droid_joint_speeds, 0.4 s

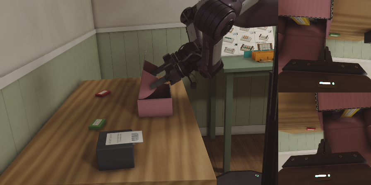R joints 53 37 -119 110 69 -62 47, 488 -95 140, 88 3 -47, -4 100 -1, 2. L joints 67 36 -133 111 63 -65 63, 490 105 139, 88 -5 -47, 6 100 1, 2. Torso joints 829. Base. Camera 471 1202 483, 7 -95 -32, -100 -5 -7

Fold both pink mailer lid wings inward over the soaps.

[-0.61, -0.23, 0.32, -0.36, 0.65, 0.59, -0.63, 1.00, -0.92, -0.09, 0.65, -0.37, 0.80, 0.63, -1.02, 1.00, 0.003, 0.000, 0.000, 0.000]
